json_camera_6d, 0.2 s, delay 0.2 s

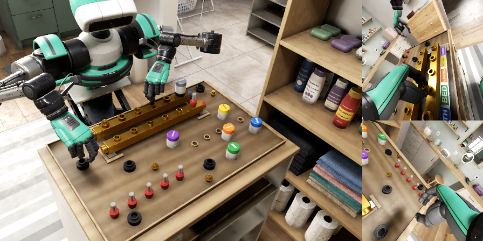R -275 93 908, -7 75 66, 84 40 -37, 28, tips 15 25 124, 24 68 125, 6 68 126, -10 40 66, -21 39 59. L -111 -93 1220, -9 79 61, 37 -54 76, 7, tips 15 -35 123, 24 -57 125, 6 -58 125, -10 -43 56, -22 -42 51. Base. Camera 1707, 6 -75 -66
{"right": {"position": [-0.275, 0.093, 0.908], "rotation": [0.535, -0.531, 0.657, 0.843, 0.396, -0.366], "gripper": 0.028, "thumb": [0.015, 0.025, 0.124], "index": [0.024, 0.068, 0.125], "middle": [0.006, 0.068, 0.126], "ring": [-0.010, 0.040, 0.066], "little": [-0.021, 0.039, 0.059]}, "left": {"position": [-0.111, -0.093, 1.220], "rotation": [-0.925, -0.290, 0.245, 0.370, -0.540, 0.756], "gripper": 0.007, "thumb": [0.015, -0.035, 0.123], "index": [0.024, -0.057, 0.125], "middle": [0.006, -0.058, 0.125], "ring": [-0.010, -0.043, 0.056], "little": [-0.022, -0.042, 0.051]}, "base": [0.000, 0.000, 0.000]}

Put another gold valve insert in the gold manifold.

{"right": {"position": [-0.275, 0.093, 0.908], "rotation": [0.534, -0.531, 0.657, 0.843, 0.396, -0.365], "gripper": 0.027, "thumb": [0.015, 0.026, 0.124], "index": [0.024, 0.068, 0.125], "middle": [0.006, 0.068, 0.126], "ring": [-0.010, 0.040, 0.066], "little": [-0.021, 0.039, 0.059]}, "left": {"position": [-0.111, -0.086, 1.228], "rotation": [-0.925, -0.290, 0.244, 0.369, -0.541, 0.756], "gripper": 0.000, "thumb": [0.015, -0.053, 0.117], "index": [0.022, -0.048, 0.122], "middle": [0.006, -0.049, 0.120], "ring": [-0.010, -0.043, 0.056], "little": [-0.021, -0.041, 0.052]}, "base": [0.000, 0.000, 0.000]}
